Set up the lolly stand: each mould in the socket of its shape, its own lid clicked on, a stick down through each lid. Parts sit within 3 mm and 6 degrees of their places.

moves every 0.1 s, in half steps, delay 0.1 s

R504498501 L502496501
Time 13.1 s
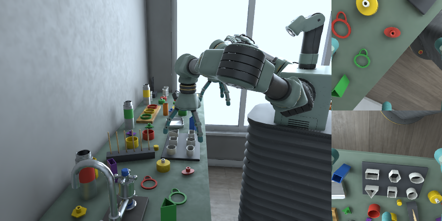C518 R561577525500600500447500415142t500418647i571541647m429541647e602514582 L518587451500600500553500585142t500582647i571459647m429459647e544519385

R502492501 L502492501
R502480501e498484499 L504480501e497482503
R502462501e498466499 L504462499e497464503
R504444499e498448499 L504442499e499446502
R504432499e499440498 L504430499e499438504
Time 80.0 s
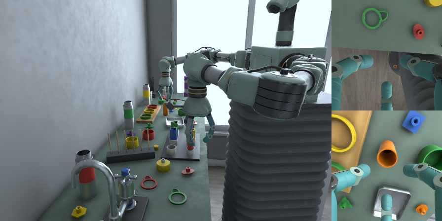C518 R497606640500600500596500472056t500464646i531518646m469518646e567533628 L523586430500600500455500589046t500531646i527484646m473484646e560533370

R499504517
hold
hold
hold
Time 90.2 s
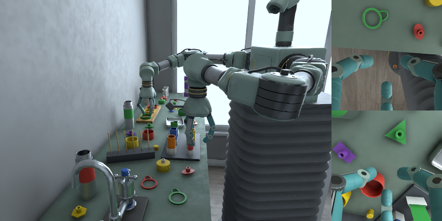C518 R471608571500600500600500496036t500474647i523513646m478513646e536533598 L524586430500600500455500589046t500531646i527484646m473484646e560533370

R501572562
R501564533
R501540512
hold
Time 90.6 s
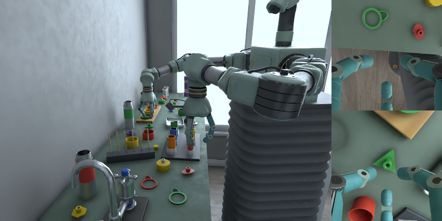C518 R471619584500600500600500496036t500474647i523513646m478513646e538540600 L523586430500600500455500589046t500531646i527484646m473484646e560533370

R504502499
hold
hold
hold
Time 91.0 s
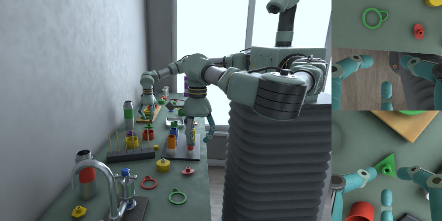C518 R471622585500600500600500496036t500474647i523513646m478513646e538542599 L524586430500600500455500589046t500531646i527484646m473484646e560533370

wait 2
R503496497
hold
R503496497
hold
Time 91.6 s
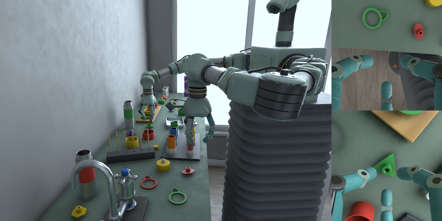C518 R471622584500600500600500496036t500474647i523513646m478513646e538542599 L524586430500600500455500589046t500531646i527484646m473484646e560533370

hold
R504522499t500502499i499500500m501499500
R504544499t500505498i495497498m506497498
R506556498t500505500i497498500m504498500
R504550499i497498501m504498501
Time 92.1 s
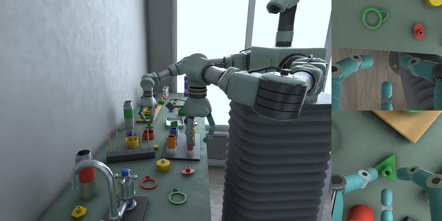C518 R471626584500600500600500496030t500477646i520512645m480511646e537544599 L524586430500600500455500589046t500531646i527484646m473484646e560533370

R504530499t500503501m502499501
Rt500504500i497498500m504498500
R504502499t500505500i496498500m505497500
Rt500505500i496497500
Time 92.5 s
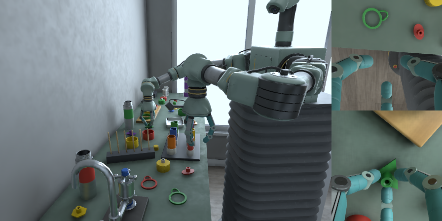C518 R471632584500600500600500496022t500482647i518510647m484509647e537548597 L523586430500600500455500589046t500531646i527484646m473484646e560533370

Rt500505500i496498500m504498500
Rt500505500i496498500m505497500
Rt500501500i498499500m501499500
Rt500503498i496497497m505497497
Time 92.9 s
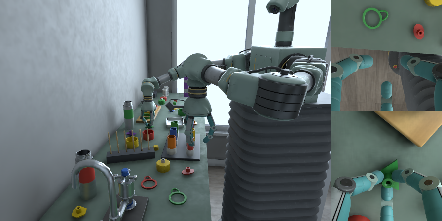C518 R471632584500600500600500496014t500486647i515509647m487508648e537548597 L524586430500600500455500589046t500531646i527484646m473484646e560533370

R502486501t500506496i491495495m509495494
R502466501500504500500t500508496i490494495m510494494
R506434498500514500500
R512406492500524500500
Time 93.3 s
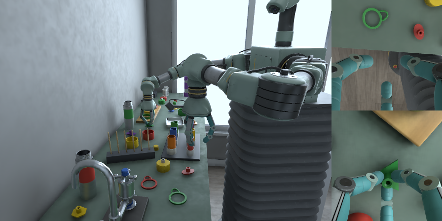C518 R471629584500600500600500495013t500487646i514508646m488507646e537547597 L523586430500600500455500589046t500531646i527484646m473484646e560533370

R522388481500532500500
R538386464500536500500
R555402445500538500500
R571424428500538500500
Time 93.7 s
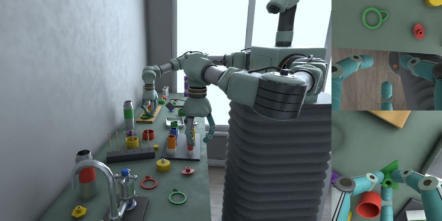C518 R475612580499600500597501477012t500487646i514508646m488506646e540537603 L524586430500600500455500589046t500531646i527484646m473484646e560533370

R583450417500538500500
R591470410499538498500
R594484407499538498500
R594490407499538498500
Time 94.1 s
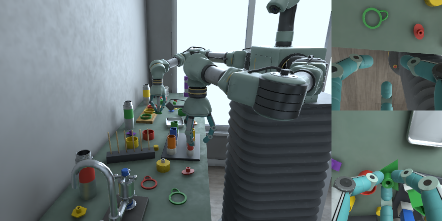C518 R488603566499600501590501456012t500487646i514508646m488506646e544531608 L524586430500600500455500589046t500531646i527484646m473484646e560533370

R593494408500536500500
R589498411499536498500
R578504422499532498500
R560512440499526498500
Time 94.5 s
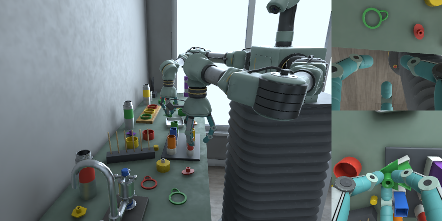C518 R503603551499600501579501438012t500487646i514508646m488506646e544532608 L524586430500600500455500589046t500531646i527484646m473484646e560533370

R541512461500518500500
hold
R510502493
hold
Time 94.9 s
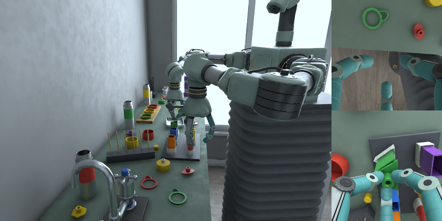C518 R510605544500600501572501431012t500487646i514508646m488506646e542534606 L523586429500600500455500589046t500531646i527484646m473484646e560533370

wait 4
R501498502
R501498504
hold
Ri491494495m509496495
hold
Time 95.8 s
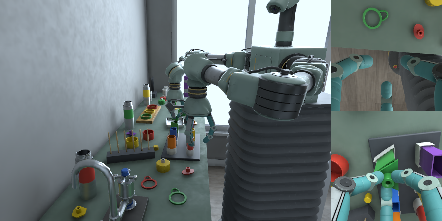C518 R509605544500600501572501431012t500487646i514508646m488506646e542534606 L523586429500600500455500589046t500531646i527484646m473484646e560533370

R502498499
hold
R502500499
R503506497500498500500
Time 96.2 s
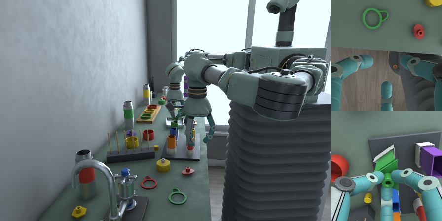C518 R509605544500600501572501431012t500487646i514507646m488507646e542535606 L524586429500600500455500589046t500531646i527484646m473484646e560533370

R503514497502496499500
R503520497
R502522499
R502522499
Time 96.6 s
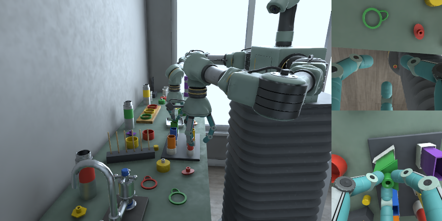C518 R510608544500600502573501432012t500487646i514507646m488507646e541536605 L524586429500600500455500589046t500531646i527484646m473484646e560533370

R502522499
R502522501
R502528501
R502528501499500498500
